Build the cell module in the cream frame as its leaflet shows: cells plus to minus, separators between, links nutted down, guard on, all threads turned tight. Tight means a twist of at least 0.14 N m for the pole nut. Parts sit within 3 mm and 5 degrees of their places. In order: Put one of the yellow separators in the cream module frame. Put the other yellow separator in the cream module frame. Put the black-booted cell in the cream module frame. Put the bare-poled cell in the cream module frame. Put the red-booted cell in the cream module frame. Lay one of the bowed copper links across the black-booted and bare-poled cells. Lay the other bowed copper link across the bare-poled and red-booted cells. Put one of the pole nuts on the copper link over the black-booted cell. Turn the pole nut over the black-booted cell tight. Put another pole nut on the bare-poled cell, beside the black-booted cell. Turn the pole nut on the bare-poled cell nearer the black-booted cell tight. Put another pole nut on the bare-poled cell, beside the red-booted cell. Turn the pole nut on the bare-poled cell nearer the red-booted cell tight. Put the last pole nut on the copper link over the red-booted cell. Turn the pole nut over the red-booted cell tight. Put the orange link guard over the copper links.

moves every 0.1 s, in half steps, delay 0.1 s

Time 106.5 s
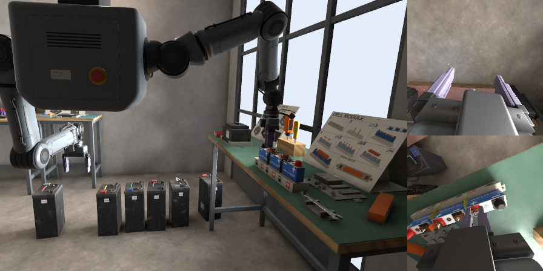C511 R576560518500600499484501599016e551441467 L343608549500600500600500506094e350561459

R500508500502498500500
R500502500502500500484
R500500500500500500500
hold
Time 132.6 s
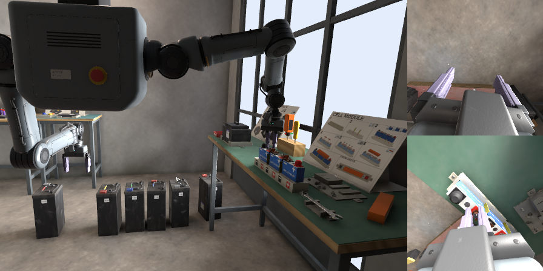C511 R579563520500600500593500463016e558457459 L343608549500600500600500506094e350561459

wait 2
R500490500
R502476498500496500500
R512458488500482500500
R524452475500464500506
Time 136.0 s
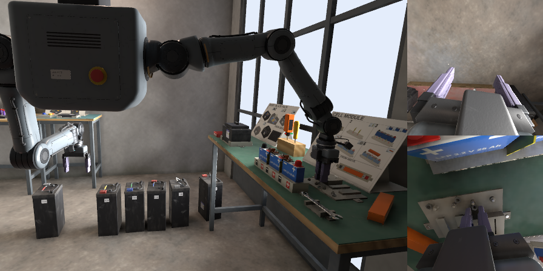C511 R618583476500600500478500598016e559462461 L343608549500600500600500506094e350561459

R500514500
R500508500
hold
hold
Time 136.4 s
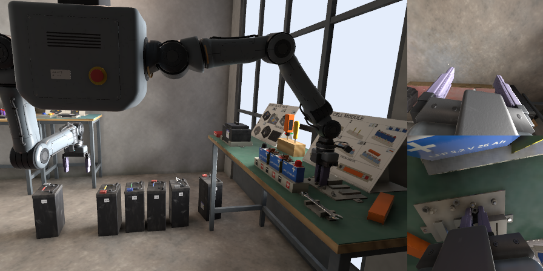C511 R618586476500600500478500598016e559464461 L343608549500600500600500506094e350561459

R500500500500500500484
hold
hold
hold
hold
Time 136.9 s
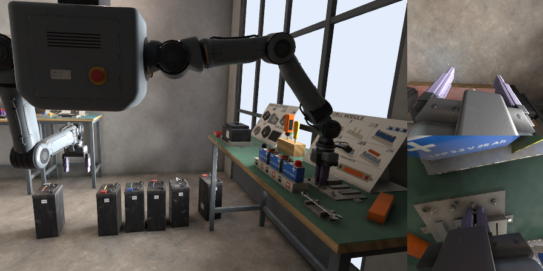C511 R618586476500600500478500598012e559464461 L343608549500600500600500506094e350561459

hold
R500478500
R498456502
R486442514
R468438528
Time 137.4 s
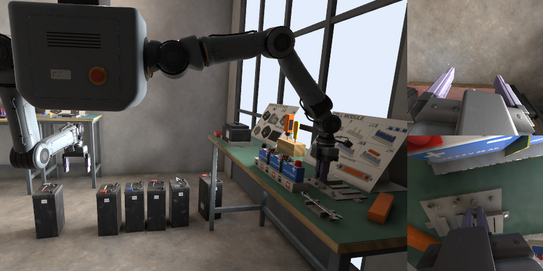C511 R616578477500600500479500598012e557456462 L344608549500600500600500506094e350561459

R451444544
R438456552
R433460557
R433460557500502502500e475450517
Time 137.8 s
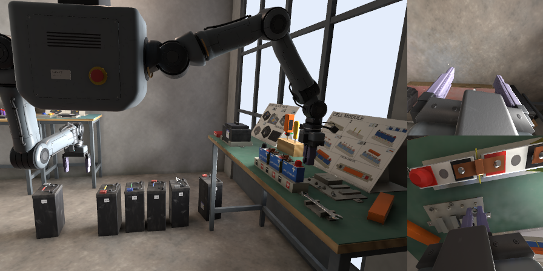C511 R604567488501600500478500598012e552442463 L343608549500600500600500506094e350561459

R435460557
R435462557
R435462555
R440466550500502500500
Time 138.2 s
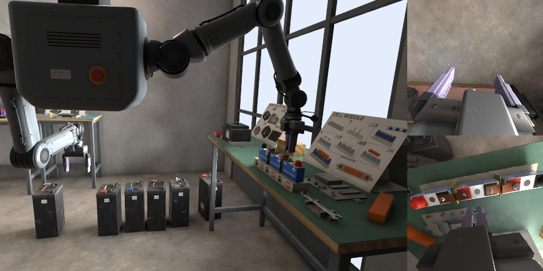C511 R589558501500600500479500598012e546432466 L343608549500600500600500506094e350561459

R456480538
R473494522
R488500510
hold
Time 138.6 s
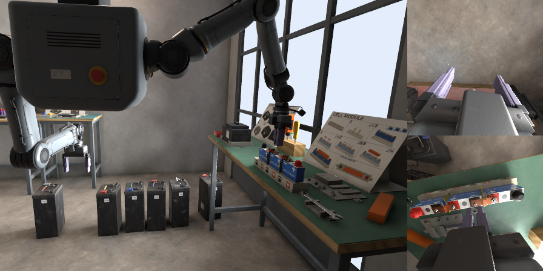C511 R582555507500600500480500598012e544430467 L343608549500600500600500506094e350561459

R500500500
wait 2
R500508500
R500518498
R500522498
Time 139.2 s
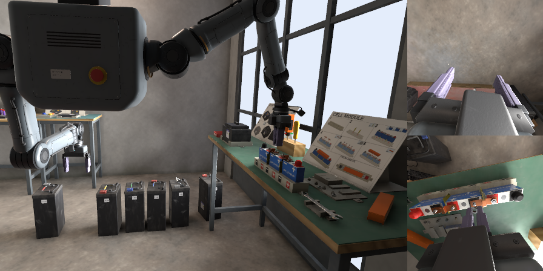C511 R582557507500600500480500598012e545431467 L343608549500600500600500506094e350561459

R500520500
R500514500
R500508500
R500508500
